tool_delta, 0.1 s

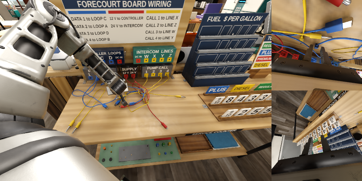R 493 230 89, 34 77 55, -85 0 53, 27. L -119 438 467, -20 73 66, -96 0 -29, 25. Base. Head 32 43. Camera 471, 0 68 73, 100 0 0

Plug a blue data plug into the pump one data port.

R500500500 L498500514500496500500 B500500500 E499500
